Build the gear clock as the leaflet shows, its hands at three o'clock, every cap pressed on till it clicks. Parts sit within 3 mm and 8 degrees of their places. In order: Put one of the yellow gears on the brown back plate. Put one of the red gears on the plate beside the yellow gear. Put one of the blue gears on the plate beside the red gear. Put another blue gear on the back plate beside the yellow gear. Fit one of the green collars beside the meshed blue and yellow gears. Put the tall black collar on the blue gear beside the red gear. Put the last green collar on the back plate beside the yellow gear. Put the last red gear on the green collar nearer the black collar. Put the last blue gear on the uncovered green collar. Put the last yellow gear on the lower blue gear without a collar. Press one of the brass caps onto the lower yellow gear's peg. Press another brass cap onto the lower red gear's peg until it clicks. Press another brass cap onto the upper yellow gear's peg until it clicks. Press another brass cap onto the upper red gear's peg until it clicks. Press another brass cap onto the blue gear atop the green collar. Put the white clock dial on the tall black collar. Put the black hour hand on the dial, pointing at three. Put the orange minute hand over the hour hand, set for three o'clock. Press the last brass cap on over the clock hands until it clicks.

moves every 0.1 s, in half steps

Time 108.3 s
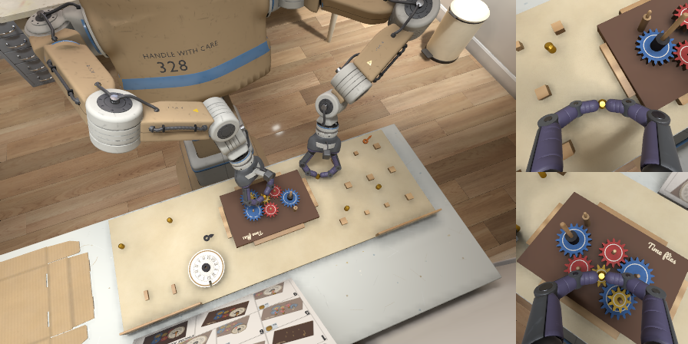C564 R501695327537587468436499423007t500487630i500512631e432606332 L542700345495587451401500510008t500513630i500488630e586610406

Rt500508495i500487492 Lt500493496i500511494
Li500512494
Rt500506496i500490494 Lt500492495i500513492
R497496503t500502499i500496498
R497498503t500499500i500501500
Rt500496500i500503500
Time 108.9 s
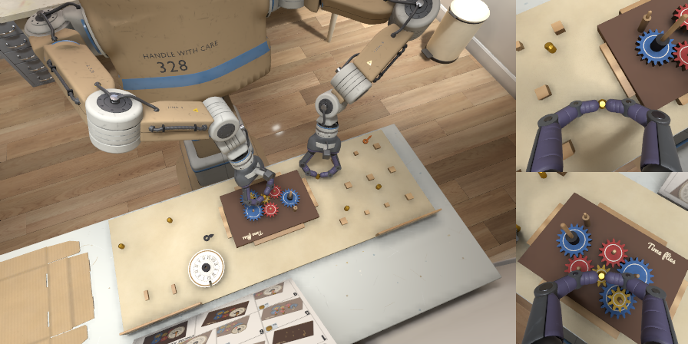C564 R501695328537587468436499423008t500487630i500512631e432606332 L542700346495587451401500510008t500513630i500488630e586610406

R496494501t500494500i500506500 L496494501t500493496i500511494
R489478499i500506500 L494476500t500496498i500507496
R479466497 L484456496500498500500i500506497
R450468493 L459450486500494500500
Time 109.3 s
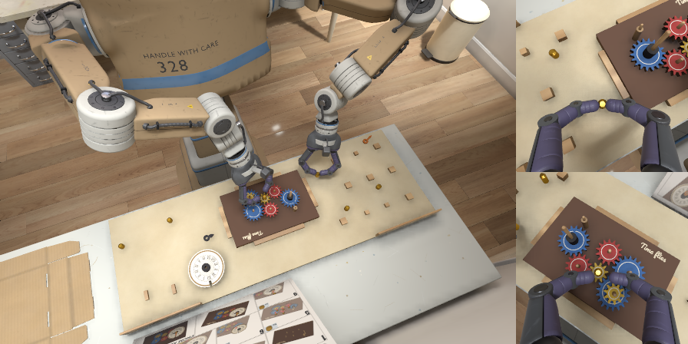C564 R498691327537587468436499423019t500481630i500518631e430604331 L540695345495587451400499509008t500513630i500488631e586607405

R424478485 L429454476500490500500i500507497e446458409
R403486478 L408466465499490498500e417460386
R396492476499500498500t500499500i500502500 L399478463499490498500t500495497i500508495
R393496479 L399490465500488500500t500494497i500509495
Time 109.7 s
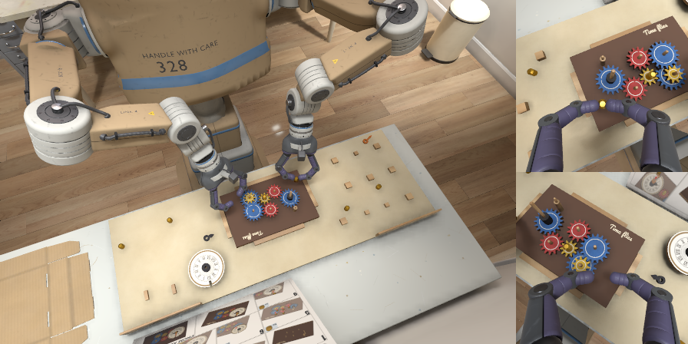C564 R481688323538587467436499423020t500481630i500518631e414599323 L524689338498587450400500503008t500513630i500489631e570599384

R395498481i500501500 L411498470500488500500t500493496i500511494
R397502480 L432508479500492500500t500494497i500509495
R399504479 L453514486500494500500t500496498i500506497
R399506479 L475508492
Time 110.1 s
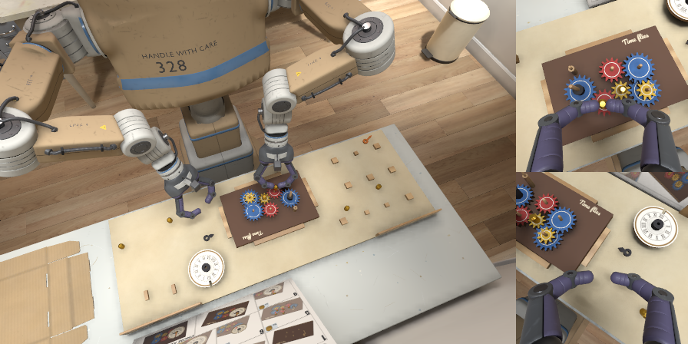C564 R457689318538586468436499423022t500480630i500519631e393599318 L508691333502587450400500496008t500513630i500489631e553600372

R399506479
R404508482 L499498502
R413510484500500500500
R432512487e413516521
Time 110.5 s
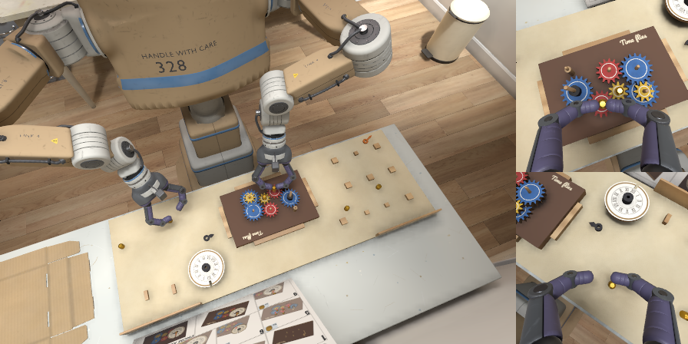C564 R437691314538586468436499423022t500480630i500519631e367603320 L508691332502587450400499496008t500513630i500489631e552601371

R452512490e439514521
R476506496e470508510
Re490502503
hold
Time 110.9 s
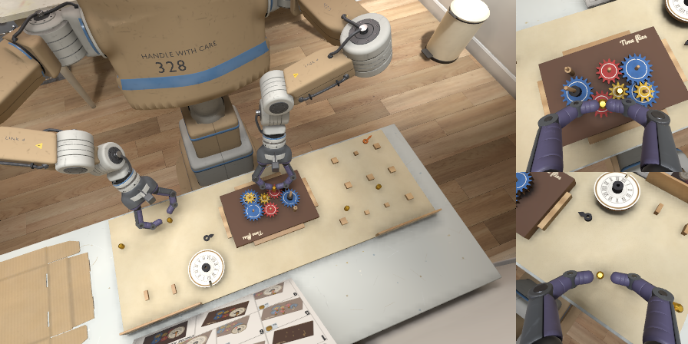C564 R433693313538586468436500423022t500480630i500519631e359604323 L508691332502587450400499496008t500513630i500489631e552601371

L501498504
hold
hold
R503496503 L503496503
R505496505
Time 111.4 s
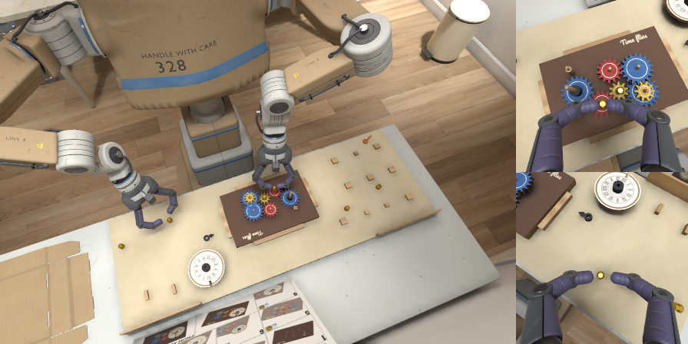C564 R433693313538587468436499423022t500480630i500519631e359604323 L508691333502587450400500496008t500513630i500489631e552601371

L503498503
hold
hold
hold
R501508502
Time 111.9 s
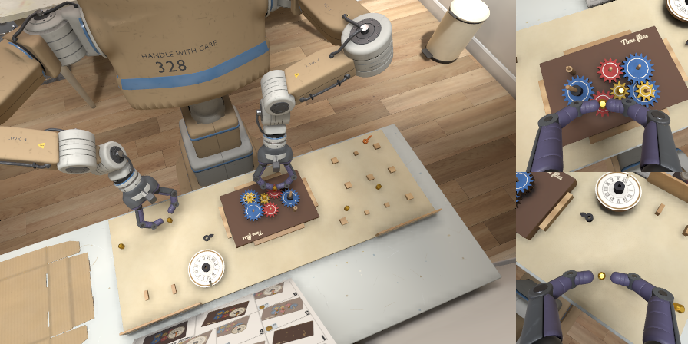C564 R433693313538587468436499423022t500480630i500519631e360604322 L508691333502587450400499496008t500513630i500489631e552601371

R500520500502500499500 L501500504
R500526500 L501504504
R499524502t500506500i500495500 L501506502
R501518504 L501506502
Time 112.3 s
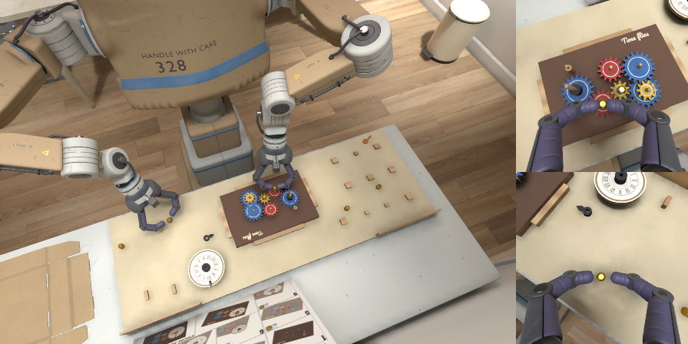C564 R433698313538587469436500423021t500481630i500519631e359608322 L508693333501587450400499496008t500513630i500489631e552602371

R501510504i500495500 L501506502
R501504504t500503500i500495500 L501504504
R501500502t500502500i500495500
Rt500503500i500495500
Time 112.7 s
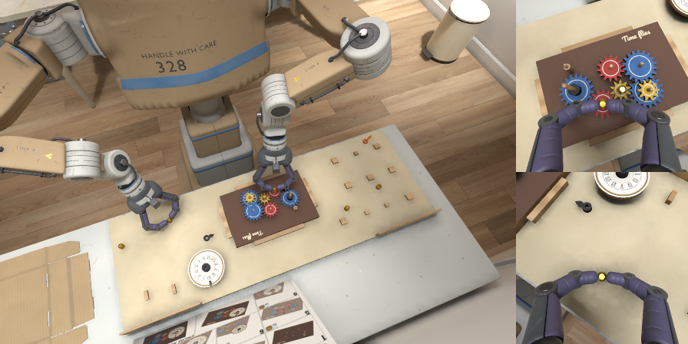C564 R433700313539587469436500423009t500487630i500513631e359610322 L508694333502587450400499496008t500513630i500489631e552603371

Rt500499500i500497500
Rt500501498i500496497
Rt500502497i500495496
Rt500504498i500494497
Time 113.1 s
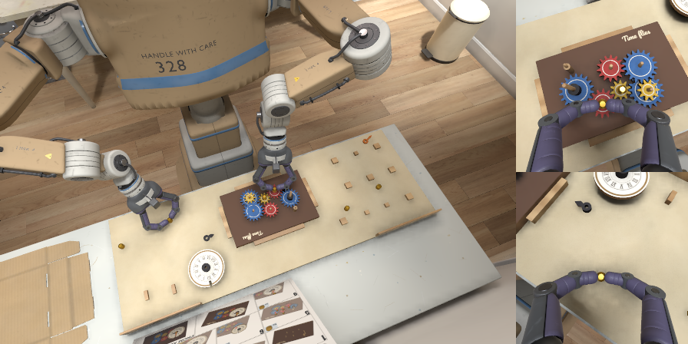C564 R433700313539587469436500423008t500486630i500511630e359610322 L508694333502587450400499496008t500513630i500489631e552603371

Rt500505498 L501498502
Ri500493497
Ri500493497
hold
hold
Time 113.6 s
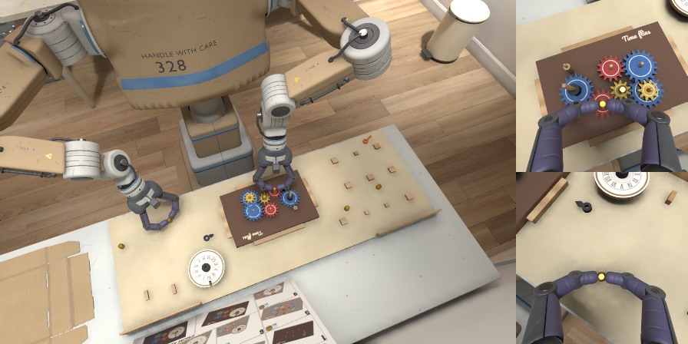C564 R433700313539587469436500423007t500487630i500511631e359610322 L508694333502587450400499496008t500513630i500489631e552603371

L501504504
L501512504
L501516502
L501514504t500496497
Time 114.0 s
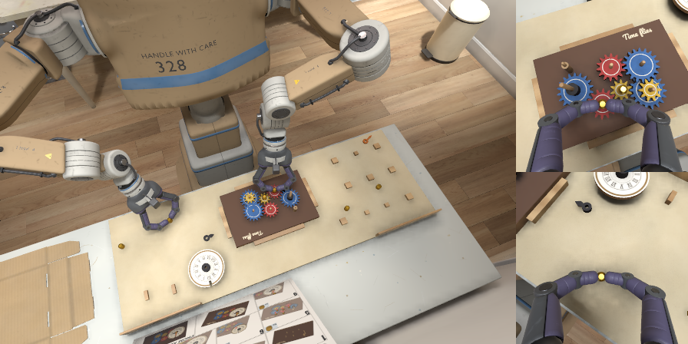C564 R433700313539587468436500423007t500487630i500511631e359610322 L508695333501587450400499496008t500513630i500488630e552604371

L503514503t500495497i500508496
L503510505i500509496
L502500506t500494498i500511496
Ri500492496 L502490506t500493497i500512495
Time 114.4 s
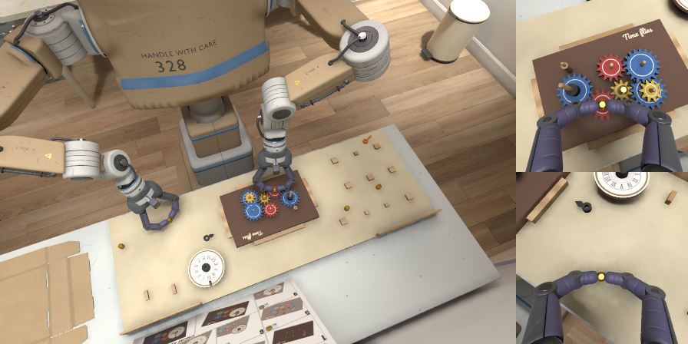C564 R433700313539587469436500423007t500487630i500511631e359610322 L508696332501587450400499496008t500513629i500488630e553605371

Rt500505497i500491495 L502488506t500492496i500513493
Rt500506496i500490494 Lt500491495
Rt500507496i500489493 Li500513492
Rt500504498i500493496 L501494502
